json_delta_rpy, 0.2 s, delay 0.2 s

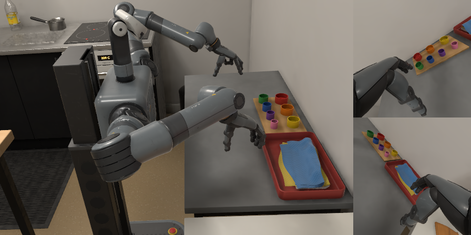R 425 -190 179, -1 0 -100, 95 32 -1, 79, tips 16 -1 124, 28 95 125, 6 95 124, -17 95 121. L 450 371 181, 0 0 -100, -99 -14 0, 96, tips 17 13 122, 29 -106 123, 6 -107 125, -13 -40 66. Base. Camera 268 -1098 829, -4 86 -51, 100 1 -7

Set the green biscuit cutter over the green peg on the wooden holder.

{"done": true}
